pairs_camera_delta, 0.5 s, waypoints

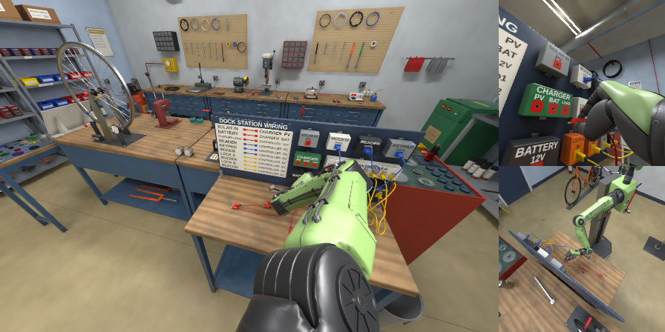R 280 56 796, 51 -9 85, 59 -69 -43, 0, tips 17 36 123, 16 58 125, 7 45 62, -10 44 56. Base. Head -60 36. Camera 701, 0 -81 -58

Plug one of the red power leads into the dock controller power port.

position x=+101 y=-20 z=-7 rotation rx=+10.4 ry=+17.8 rz=+15.0 grip=-1 thumb thumb_x=+5 thumb_y=+39 thumb_z=-23 index index_x=+9 index_y=-39 index_z=-26 middle middle_x=+0 middle_y=+0 middle_z=+0 ring ring_x=+0 ring_y=+0 ring_z=+0 | base forward=+0 left=+0 turn_left=+0.0
